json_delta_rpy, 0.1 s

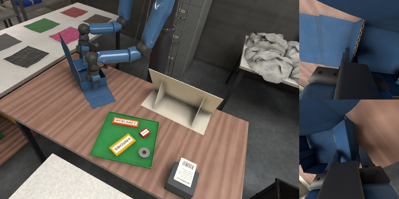R 490 -86 61, 23 25 -94, 1 -97 -25, 58. L 492 147 15, 0 0 -100, 1 -100 0, 6. Base. Camera 760 1061 863, -45 -55 -70, -84 52 12

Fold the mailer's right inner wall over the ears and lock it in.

{"right": {"position": {"x": -0.5, "y": -2.3, "z": -5.3}, "rotation": {"roll": -3.6, "pitch": -3.8, "yaw": -0.5}, "grip": 0.19}, "left": {"grip": 0.00}}
